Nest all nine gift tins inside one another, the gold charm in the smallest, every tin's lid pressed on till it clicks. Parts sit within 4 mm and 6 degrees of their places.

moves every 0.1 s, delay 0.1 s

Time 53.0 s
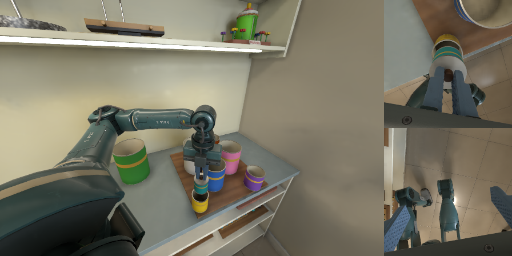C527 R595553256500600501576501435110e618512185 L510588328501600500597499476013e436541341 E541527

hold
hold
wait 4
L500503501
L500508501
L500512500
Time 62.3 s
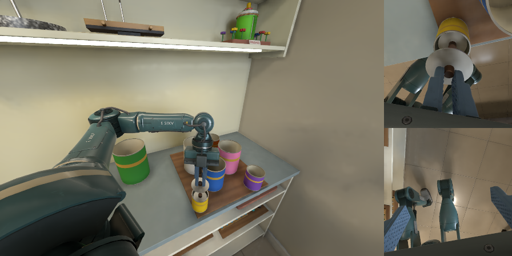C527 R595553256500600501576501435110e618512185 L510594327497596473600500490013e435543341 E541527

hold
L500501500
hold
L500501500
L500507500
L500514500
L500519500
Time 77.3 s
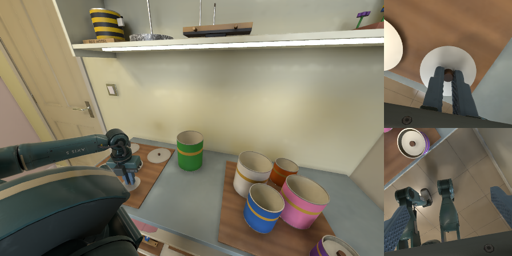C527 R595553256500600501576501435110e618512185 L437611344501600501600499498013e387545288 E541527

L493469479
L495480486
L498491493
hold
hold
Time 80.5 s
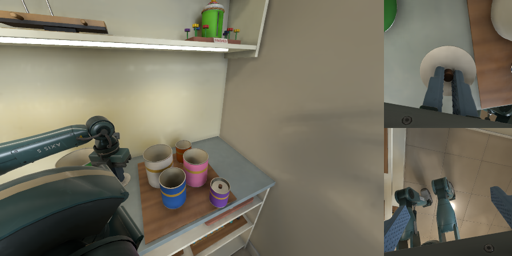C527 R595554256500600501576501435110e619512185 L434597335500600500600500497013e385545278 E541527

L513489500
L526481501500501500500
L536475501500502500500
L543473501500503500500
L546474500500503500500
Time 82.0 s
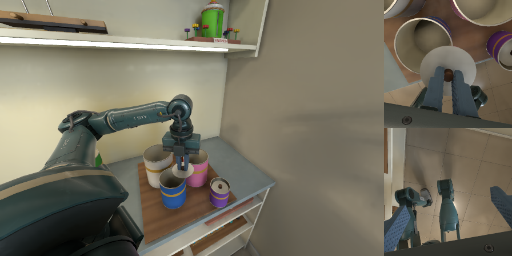C527 R595554256500600501576501435110e618512185 L497581333500600500599500484013e424543336 E541527

L552515503500503499500
L551516503501504499500
L545519503
L536521503500502499500
L521520502500502499500
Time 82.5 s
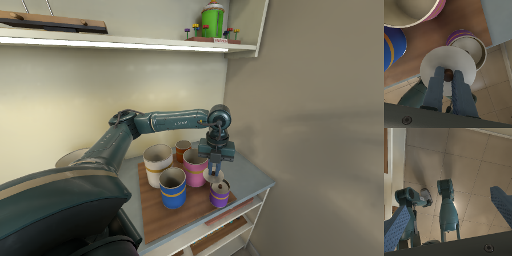C527 R595554256500600501576501435110e618512185 L522588334500600500598500479013e450546345 E541527

L508516501
L502509500
L500503501
hold
hold
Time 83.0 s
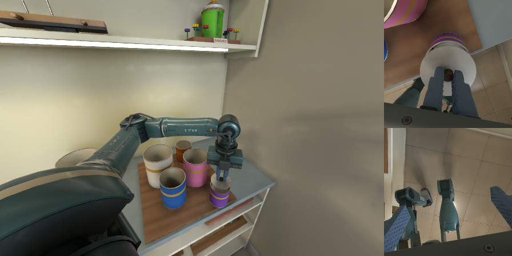C527 R595554256500600501576501435110e618512185 L530596334501600500597499477013e455549346 E541527

hold
hold
L500503500
L501507500
L500511500
L500513500
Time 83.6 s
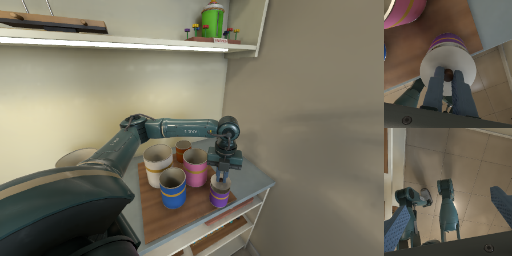C527 R595554256500600501576501435110e619512185 L530598335501600500597499477013e455550346 E541527

L500511500
L500507500
L500504500
L500504500
Le501498500
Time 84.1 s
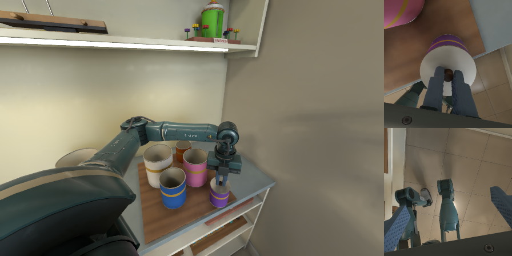C527 R595554256500600501576501435110e618512185 L530602335501600500597499477013e454552345 E541527

hold
hold
hold
L500506500
L500510500500500501500
L500514500
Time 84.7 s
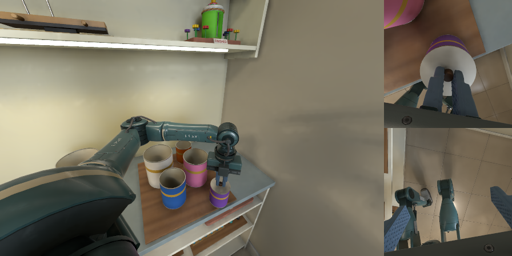C527 R595554256500600501576501435110e619512186 L530603335501600500597499477013e455552346 E541527

L500516500499500501500
L499517500
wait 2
L499508500
L500500500500500500500
L500493500
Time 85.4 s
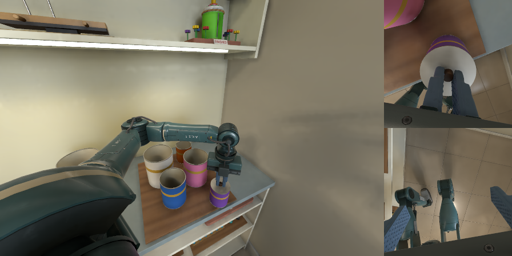C527 R595554256500600501576501435110e619512186 L530603335501600500597499477013e455552346 E541527

L501485502
L504476510
L507473519
L509472532500499500500
L511473541500497500500
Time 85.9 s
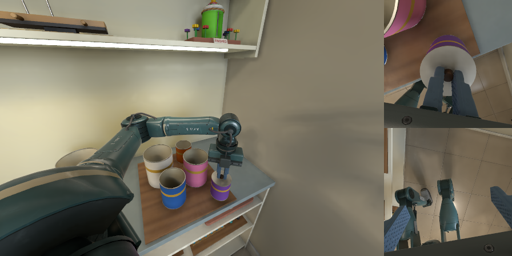C527 R595554256500600501576501435110e619512185 L531596337501600500597499477013e456548346 E541527

L510476547500495500500
L506480548500495500500
L501482551501495499500
L495484551501495499500
L487486550501495500500
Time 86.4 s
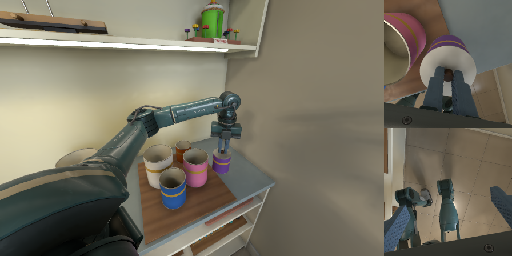C527 R595554256500600501576501435110e618512185 L535583362501600499599499484013e462543346 E541527

L479487546501495500500
L470488541501494500500
L463488537500494500500
L458489530500495500500
L454489525500495500500
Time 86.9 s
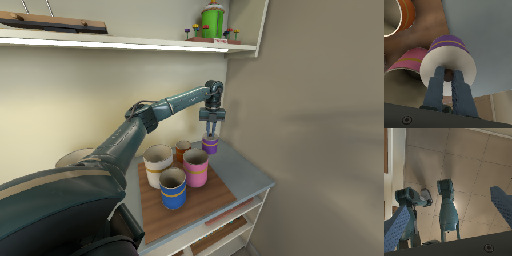C527 R595554256500600501576501435110e619512185 L523576386501600500600499494013e461540346 E541527

L451491520501494500500
L450492517500495500500
L454496512500497501500
L460499509500498501500
L474504506
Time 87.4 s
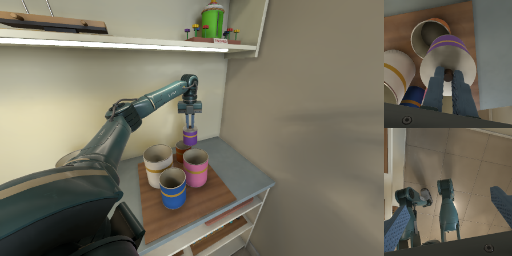C527 R595554256500600501576501435110e619512185 L498572396501600500600499502013e447539344 E541527

L486507503
hold
L499502500
hold
hold
hold
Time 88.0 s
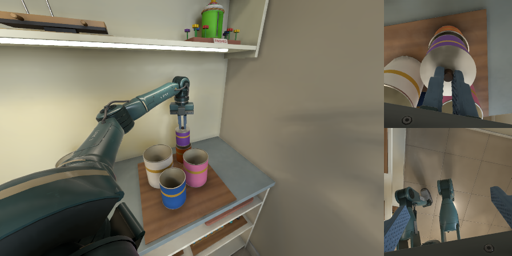C527 R595554256500600501576501435110e619512185 L490574398501600500600499503013e442540343 E541527

L501503499
L501507499
L500510500
L500512500
L500516500
L500520500
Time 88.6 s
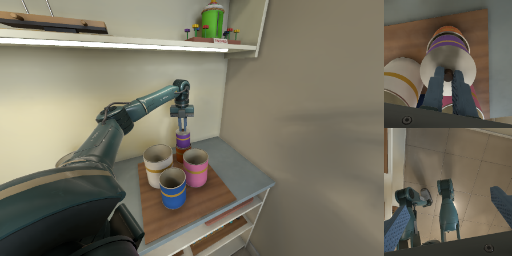C527 R595554256500600501576501435110e619512185 L491578398501600500600499503013e441541343 E541527

L500526500
L499530500
L499532500e495507499
L500531500
L501526500
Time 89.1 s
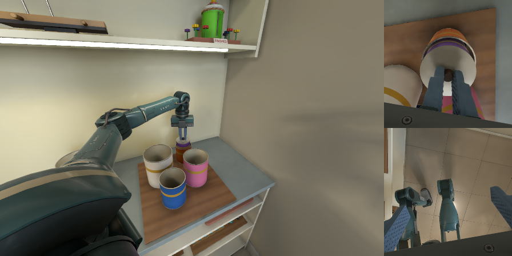C527 R595554256500600501576501435110e619512185 L490592398501600500600499503013e439545342 E541527

L500519499
L500512499
L500506500500499500510
L500502500500499500505
L500501500500500500500
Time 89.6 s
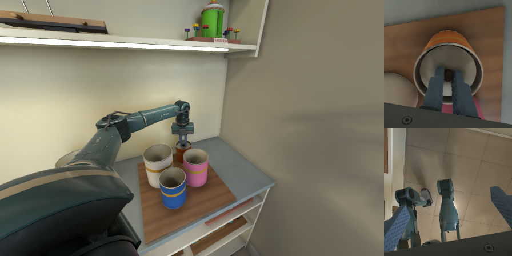C527 R595553256500600501576501435110e618512185 L491601397501600500600499504015e439548342 E541527

hold
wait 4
L499500500
hold
hold
hold
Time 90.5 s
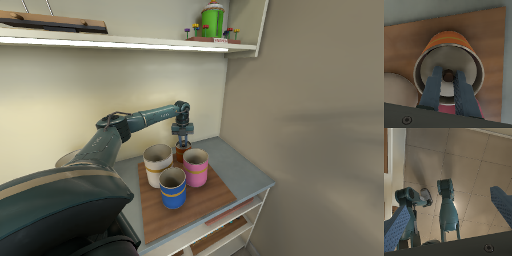C527 R595554256500600501576501435110e618512185 L490602397501600500600499504018e438548342 E541527

L500492500500500500507
L499483499
L495471496
L488464493501499500500
L478461487502497500500
L470463481502496500500
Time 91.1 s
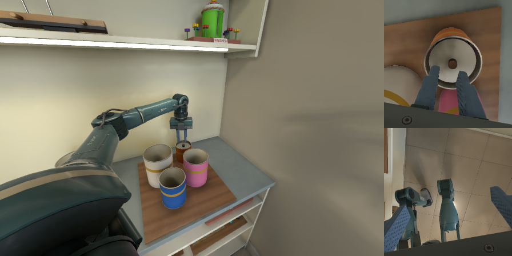C527 R595554256500600501576501435110e618512185 L489593396501600501600499504025e436545341 E541527

L463469477502496500500
L459475475502496500500
L457480474502497501500
L460484475
L469488480
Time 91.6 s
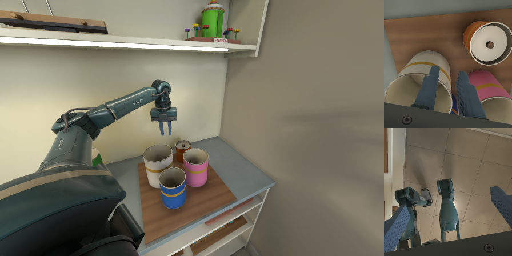C527 R595554256500600501576501435110e619512185 L469576384500600506599499511025e417542331 E541527

L480491487
L491495494
hold
hold
hold
B500500503
